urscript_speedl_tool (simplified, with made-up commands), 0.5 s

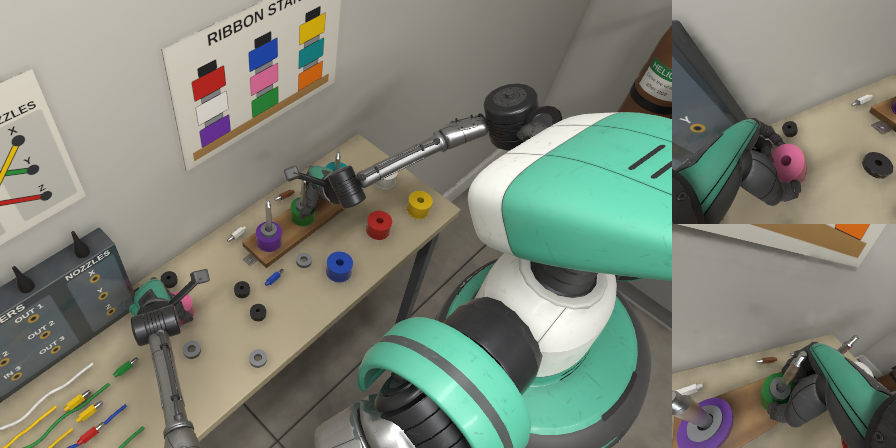R -3 1012 821, -34 94 0, 1 0 100, 31, tips 15 15 125, 15 78 126, 7 44 74, -10 41 65, -22 39 59. L -244 1050 576, 26 93 26, 71 0 -71, 34, tips 15 -13 124, 15 -79 125, 6 -44 65, -10 -41 58, -21 -40 53. Base. Camera 1081, 5 80 60, 100 -7 0

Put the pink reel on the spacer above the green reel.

right: speedl(in_tool([0.040, 0.012, -0.163, 0.16, 0.01, -0.42]), a=5)
right: rq_move(174)
right: set_thumb([0.000, 0.000, 0.000])
right: set_index([0.000, 0.000, 0.000])
right: set_middle([0.000, 0.000, 0.000])
right: set_ring([-0.001, -0.002, 0.002])
right: set_little([0.000, 0.000, 0.000])
left: speedl(in_tool([0.106, -0.004, -0.128, -0.07, 0.00, 0.18]), a=5)
left: rq_move(205)
left: set_thumb([0.000, 0.000, 0.000])
left: set_index([0.000, 0.000, 0.000])
left: set_middle([0.000, -0.002, -0.001])
left: set_ring([0.000, 0.000, 0.000])
left: set_little([0.000, 0.000, 0.000])
set_base([0.000, 0.000, 0.000])
